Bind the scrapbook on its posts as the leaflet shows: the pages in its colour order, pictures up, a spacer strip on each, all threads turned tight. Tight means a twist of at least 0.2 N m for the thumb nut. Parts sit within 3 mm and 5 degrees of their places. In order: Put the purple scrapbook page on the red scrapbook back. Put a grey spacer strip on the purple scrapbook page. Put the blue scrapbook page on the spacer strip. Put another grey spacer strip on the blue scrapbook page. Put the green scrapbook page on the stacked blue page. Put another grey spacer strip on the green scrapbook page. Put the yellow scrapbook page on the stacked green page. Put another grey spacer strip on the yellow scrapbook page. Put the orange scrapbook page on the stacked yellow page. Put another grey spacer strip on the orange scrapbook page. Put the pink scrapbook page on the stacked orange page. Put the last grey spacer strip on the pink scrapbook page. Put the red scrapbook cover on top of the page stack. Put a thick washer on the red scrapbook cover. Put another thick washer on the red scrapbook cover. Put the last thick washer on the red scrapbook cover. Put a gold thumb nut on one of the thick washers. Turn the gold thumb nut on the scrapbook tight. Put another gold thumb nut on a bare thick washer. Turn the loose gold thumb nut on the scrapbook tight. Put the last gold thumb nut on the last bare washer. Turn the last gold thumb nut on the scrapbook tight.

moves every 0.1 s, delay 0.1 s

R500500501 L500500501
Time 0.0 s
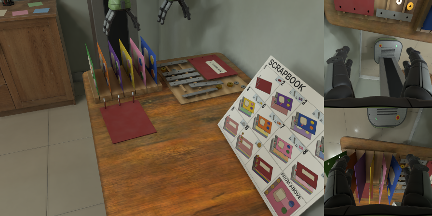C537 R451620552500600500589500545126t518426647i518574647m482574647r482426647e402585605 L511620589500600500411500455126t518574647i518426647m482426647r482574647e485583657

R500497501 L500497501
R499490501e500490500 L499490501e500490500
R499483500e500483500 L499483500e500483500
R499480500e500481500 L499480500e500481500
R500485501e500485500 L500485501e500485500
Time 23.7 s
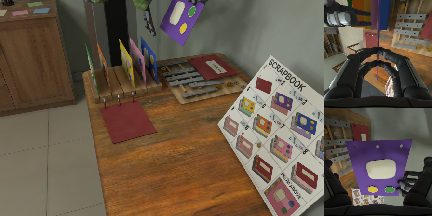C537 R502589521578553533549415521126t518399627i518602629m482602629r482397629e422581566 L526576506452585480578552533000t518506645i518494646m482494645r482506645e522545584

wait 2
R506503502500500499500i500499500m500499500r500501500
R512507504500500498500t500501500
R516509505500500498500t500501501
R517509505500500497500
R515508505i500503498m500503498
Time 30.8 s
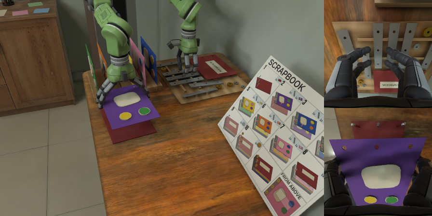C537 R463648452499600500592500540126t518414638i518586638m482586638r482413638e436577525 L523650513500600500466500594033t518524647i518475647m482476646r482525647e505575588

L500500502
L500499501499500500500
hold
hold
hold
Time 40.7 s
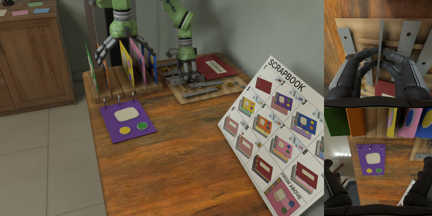C537 R464619476499600500592501539126t518399627i518602629m482601630r482400630e433578543 L525661511509597476466526590002t518511644i518494644m482493645r482509644e501588601

L498494506t500503501i500498500m500498500r500502500
L498492507t500503500i500497500m500497500r500503500
L498492507501500500500t500506501i500491501m500492501r500506501
L499492505503500501500t500511501i500484501m500486501r500512501
L499493502505500502500i500485502m500486501r500512502
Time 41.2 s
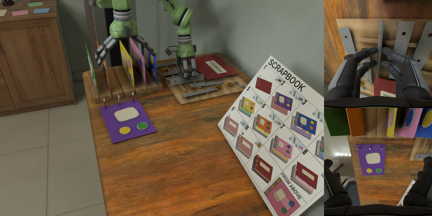C537 R464619476499600500592501539126t518399627i518602629m482601630r482400630e433578543 L524659513509597476466526590009t518515645i518490644m482489645r482513645e501589603

L500492500507500502500t500507501m500490501
L500493501508500502500i500494501r500505501
L500492500507500503500m500497501
L501492501507500503500r500502500
L501492501507500503500m500499500
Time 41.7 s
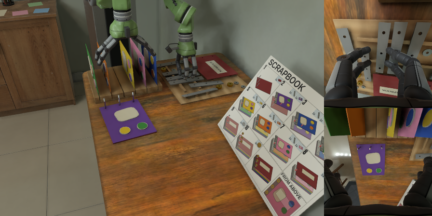C537 R464619476499600500592501539126t518399627i518602629m482601630r482400630e433578543 L524655514505599487465514593035t518525646i518475646m482475646r482525646e502584597

L500493501507500502500
L500493501506500502500
L500494501505500502500
L500496501
hold
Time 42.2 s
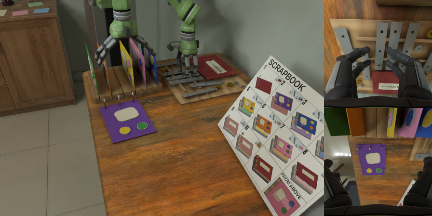C537 R464619476499600500592501539126t518399627i518602629m482601630r482400630e433578543 L524652514501600498465502594035t518526646i518474646m482474647r482526646e505577589

hold
hold
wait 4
L497498511t500502500i500498500m500498500r500502500
L493496522
L489495533500500500500t500502500
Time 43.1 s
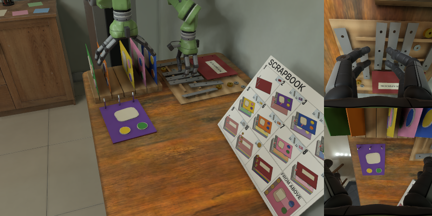C537 R464619476499600500592501539126t518399627i518602629m482601630r482400630e433578543 L523651515500600499465501594036t518526646i518474646m482474647r482526646e504578590

L486494540
L484494547e489516543
L482494550e488515545
L482495550
L483495549502500501500
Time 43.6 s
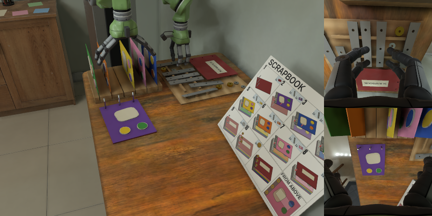C537 R464619476499600500592501539126t518399627i518602629m482601630r482400630e433577543 L515648538501600498465502594040t518528646i518473646m482472647r482528646e497587618

L484498545
L486501538
L491508525
L496512512
L499509504
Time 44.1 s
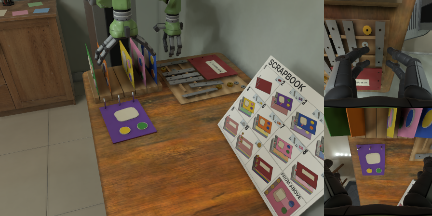C537 R464619476499600500592501539126t518399627i518602629m482601630r482400630e433577543 L508649556500600500465501594040t518528646i518473646m482472647r482528646e494588632

hold
L500500501
hold
hold
hold
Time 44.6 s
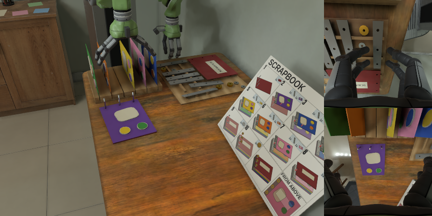C537 R465619476499600500592501539126t518399627i518602629m482601630r482400630e433577543 L508651557500600500465500594040t518528646i518473646m482472647r482528646e493589633

hold
hold
hold
L499510500t500499500i500501500m500501500r500499500
L499519500500499500500t500497499i500505499m500505499r500495499
L499522500t500499500i500501500m500501500r500499500
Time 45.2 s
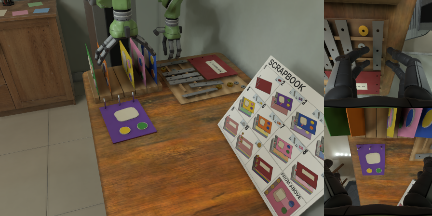C537 R464619476499600500592501539126t518399627i518602629m482601630r482400630e433577543 L508654557500600501465499594039t518527646i518473646m482473647r482528646e493589633

L499520500t500496499i500505499m500506499r500495499
L499517500t500501501i500498501m500499501r500501501
L499513501499500500500
L500507502
Li500499500m500498500r500501500
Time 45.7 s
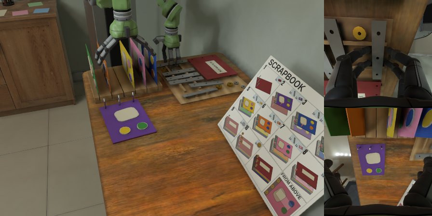C537 R464619476499600500592501539126t518399627i518602629m482601630r482400630e433577543 L507663556500600500464499593037t518526647i518474647m482475647r482526647e494592632

hold
Lt500496500i500503500m500504500r500496500
Lt500494500i500509500m500506500r500495500
Li500510500r500495500
Lt500494500i500505500m500506500r500495500
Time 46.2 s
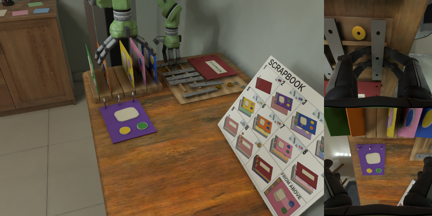C537 R464619476499600500592501539126t518399627i518602629m482601630r482400630e433577543 L507664557500600500464500593029t518522647i518478647m482478647r482523647e493592632

Lt500499500i500501500m500506500r500495500
Lt500497499i500504499m500503499r500497499
Lt500493497i500512496m500509496r500491497
Lt500488495i500518493m500515493r500485494
Lt500487495i500519492m500517493r500483493
Li500518493
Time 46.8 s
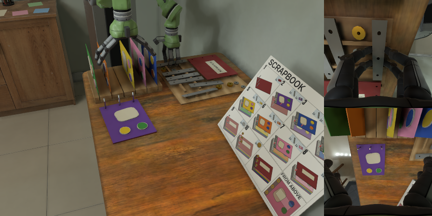C537 R464619476499600500592501539126t518399627i518602629m482601630r482400630e433577543 L507664557500600500464500593023t518520647i518481647m482481646r482520647e493592632

Lt500488496r500484494
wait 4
L499500500
hold
hold
hold
L500490500
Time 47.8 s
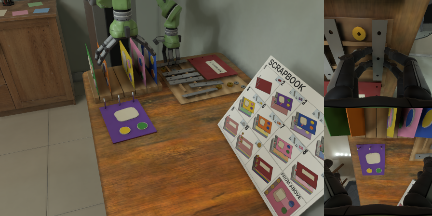C537 R464619476499600500592501539126t518399627i518602629m482601630r482400630e433577543 L507664556500600500464500593023t518520646i518481646m482481646r482520646e494592632

L501479500
L503469496500499500500
L505464492501498500500
L509460483500495500500
L514459476500493500500
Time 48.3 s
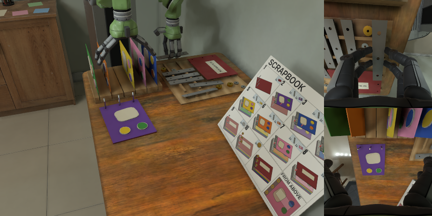C537 R464619476499600500592501539126t518399627i518602629m482601630r482400630e433577543 L509650554500600500462500593023t518520646i518481646m482481646r482520646e494589630

L516459473500493500500
L516458472500493500500
L515458473500492501500
L515459474500492500500
L514462476500493500500
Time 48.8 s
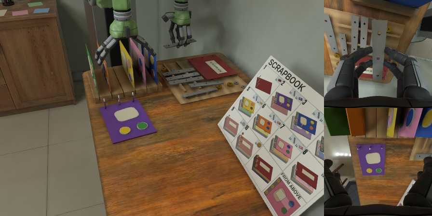C537 R464619476499600500592501539126t518399627i518602629m482601630r482400630e433577543 L518626538499600500448500586023t518520646i518481646m482481646r482520646e499576612

L512467479500494500500e509482472
L509475484500496500500e507487478
L506483490500498500500e505490485
Re501500499 L503490496499499500500e503492493
hold
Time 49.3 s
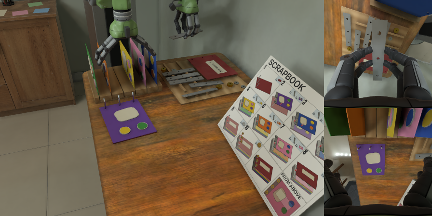C537 R464619476499600500592501539126t518399627i518602629m482601630r482400630e433578543 L522615530499600500443499582023t518520646i518481646m482481646r482520646e502569603

hold
hold
B500499499
B501493491
B501481476
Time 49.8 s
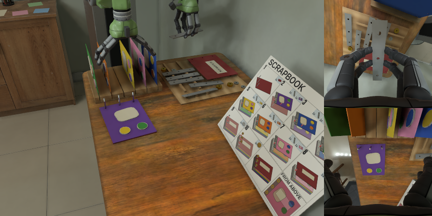C537 R464619476499600500592501538126t518399627i518602629m482601630r482400630e433578543 L522615529499600499443500582023t518520646i518481646m482481646r482520646e502568603

B501467458
B500456444
B499450436
B499447432
B500449435
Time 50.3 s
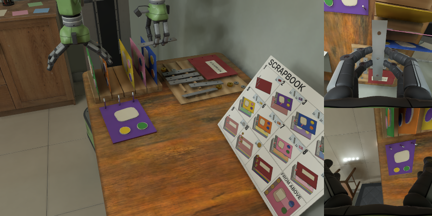C537 R419620461499600500598501521126t518399627i518602629m482601630r482400630e405578535 L486615504499600500459500591023t518520646i518481646m482481646r482520646e484568583

B500456443
B500467456
B500479472
hold
hold
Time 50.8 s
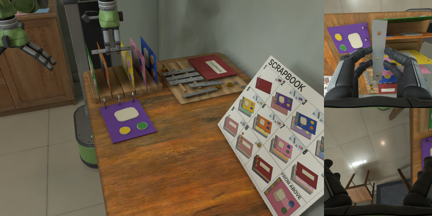C537 R377620457500600500600500505126t518399627i518602629m482601630r482400630e372578531 L450615488500600500474500597023t518520646i518481646m482481646r482520646e458568564

hold
hold
hold
R495500500500500499500
hold
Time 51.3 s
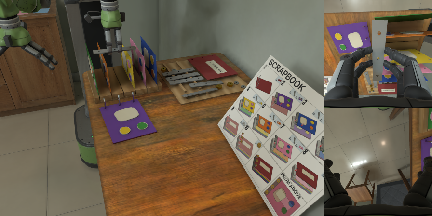C537 R379619457499600500600501505126t518399627i518602629m482601630r482400630e371578531 L452615488499600500474500596023t518520646i518481646m482481646r482520646e458568564

hold
hold
L502505494
L501511484500499500500
L500518474500498500500
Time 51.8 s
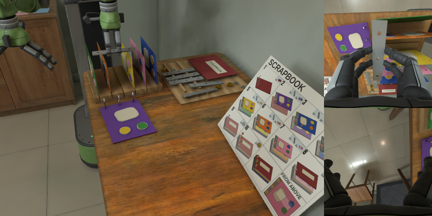C537 R379619457500600500600500505126t518399627i518602629m482601630r482400630e371578531 L452616486499600500474500596023t518520646i518481646m482481646r482520646e457568563

L500524469499497500500
L502533471499496500500
L504540477499495500500
L507544489498494500500
L508545498498493500500m500515495
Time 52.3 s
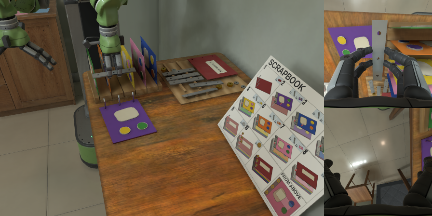C537 R378619456500600500600500505126t518399627i518602629m482601630r482400630e371578531 L453635472499600501466499594023t518520646i518481646m482481646r482520646e458571549

L506542503498495500500
L504536503498497500500
L502528502
L501520502
L500510501
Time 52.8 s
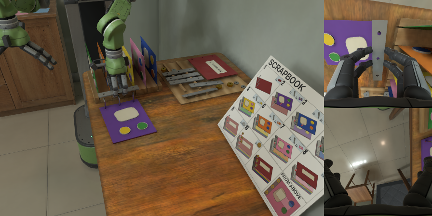C537 R378619457500600500600500505126t518399627i518602629m482601630r482400630e371578531 L455652472499600500461500592023t518520646i518481646m482481646r482520646e458576549

hold
hold
hold
hold
hold
hold
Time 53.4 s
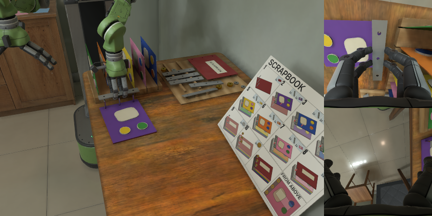C537 R378619457500600500600500505126t518399627i518602629m482601630r482400630e371578531 L455654472499600499461500592023t518520646i518481646m482481646r482520646e458577549

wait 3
L500500502
L499501502
L499501501
L500502501
L500502501
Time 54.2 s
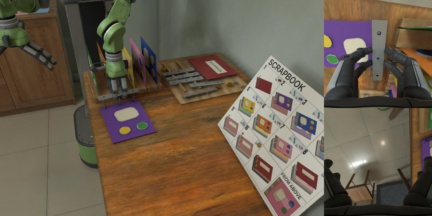C537 R378619457500600500600500505126t518399627i518602629m482601630r482400630e371578531 L454654472499600499461500592023t518520646i518481646m482481646r482520646e458577549

L500503501
L500503501
L501505502
L501508502
L501511502
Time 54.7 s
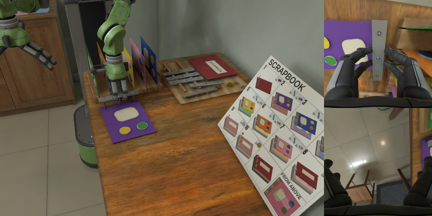C537 R378619457500600500600500505126t518399627i518602629m482601630r482400630e371578531 L454657472499600499461500592023t518520646i518481646m482481646r482520646e458577549

L500514501
L500515501
L500512501
L500506501
L500502502
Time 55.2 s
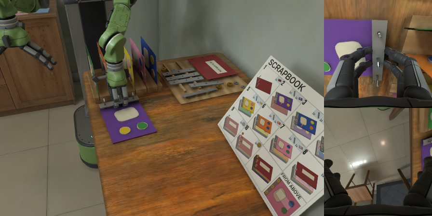C537 R378619457500600500600500505126t518399627i518602629m482601630r482400630e371578531 L454664472499600500461500592023t518520646i518481646m482481646r482520646e458578547

hold
hold
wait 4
Lt500494498i500509497m500508498r500492497
Lt500501500i500501500m500501500r500499500
Li500499500m500499500r500501500
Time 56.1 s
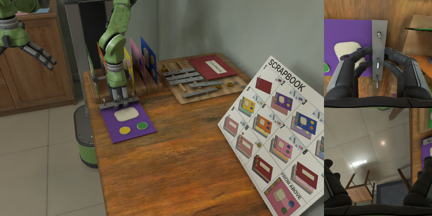C537 R378619457500600500600500505126t518399627i518602629m482601630r482400630e371578531 L454664472499600499461500592023t518520646i518481646m482481646r482520646e458578547

Lt500501500i500498500m500498500r500501500
Lt500502500i500498500m500498500r500502500
hold
Li500499500
hold
L500494502
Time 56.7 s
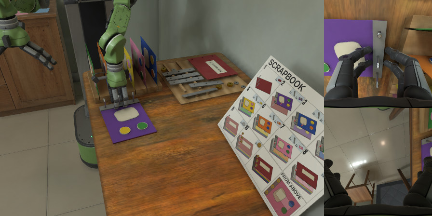C537 R378619457500600500600500505126t518399627i518602629m482601630r482400630e371578531 L454664472499600499461500592030t518524647i518478647m482478647r482523647e458578547

L500484502
L501472502i500499500m500499500
L501461502e501496506
L501453502t500495500i500505500m500505500r500495500
L500448501
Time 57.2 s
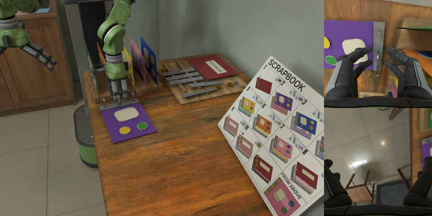C537 R378619457500600500600500505126t518399627i518602629m482601630r482400630e371578531 L454654473499600499461501592031t518524647i518477647m482477647r482523647e458578550

L500446501t500495500r500495500
L500446501t500497499i500505499m500505499r500496499
L500447502501503500500t500493498i500510497m500510497r500490497
L499449504501507500500t500499500i500500499m500501500r500499500
L497459508501511500500i500498501m500498501
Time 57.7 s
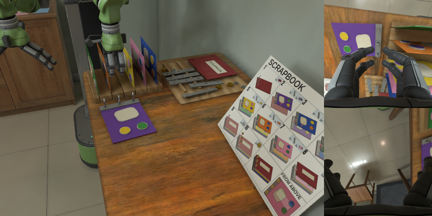C537 R378619457500600500600500505126t518399627i518602629m482601630r482400630e371578531 L454624473499600498464501593012t518515646i518487645m482487645r482514645e458567551

L495476510501515500500
L494489511501518500500
L493496511501519500500i500499500
L494499511501518500500m500499500
L494500511501518500500
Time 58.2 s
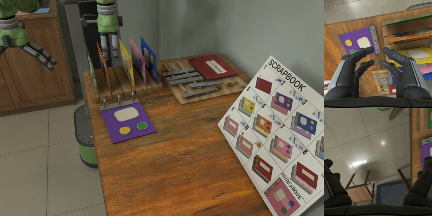C537 R378619457500600500600500505126t518399627i518602629m482601630r482400630e371578531 L451615477499600499489501599018t518517646i518483647m482483647r482517646e457565554

L494500511500518500500e498508507
L494499512500518500500e498508507
L494499512500518500500e498507506
L494499511500518500500
L494500511500518500500
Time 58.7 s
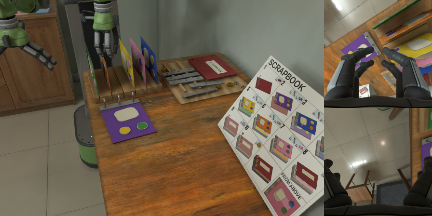C537 R378619457500600500600500505126t518399627i518602629m482601630r482400630e371578531 L447615483499600499525501597018t518517646i518483646m482483647r482517646e456570559

L494499511500518500500
L493500511501518500500
L494500511501518500500
L495499510500517500500
L495500510500516500500
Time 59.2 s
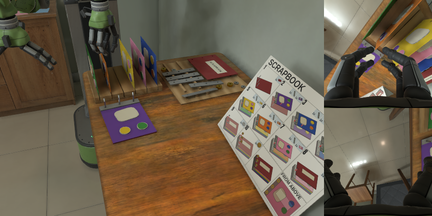C537 R378619457500600500600500505126t518399627i518602629m482601630r482400630e371578531 L444615487499600500553501585018t518517646i518483647m482483647r482517646e455571562

L496500508500513500500
L497500506500509500500
L498499504500505500500
hold
hold
